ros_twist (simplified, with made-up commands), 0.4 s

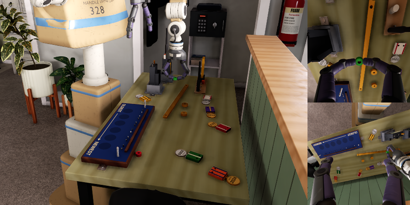R 341 -109 333, 0 0 -100, 0 100 0, 126, tips 0 -74 146, 0 74 147. L 391 105 80, 0 0 -100, 96 29 0, 13, tips 0 17 130, 0 -13 130. Base. Camera 920 -1023 533, -45 79 -42, 87 50 1

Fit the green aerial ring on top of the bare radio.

right_twist: {linear: {x: -0.001, y: 0.001, z: 0.000}, angular: {x: 0.00, y: 0.00, z: 0.00}}
right_gripper: {position: 0.126}
right_thumb: {thumb_x: 0.000, thumb_y: 0.000, thumb_z: 0.000}
right_index: {index_x: 0.000, index_y: 0.000, index_z: 0.000}
left_twist: {linear: {x: -0.146, y: 0.030, z: 0.123}, angular: {x: 0.00, y: -0.01, z: 0.03}}
left_gripper: {position: 0.000}
left_thumb: {thumb_x: 0.000, thumb_y: 0.000, thumb_z: 0.000}
left_index: {index_x: 0.000, index_y: 0.000, index_z: 0.000}
cmd_vel: {linear: {x: 0.000, y: 0.000}, angular: {z: 0.000}}
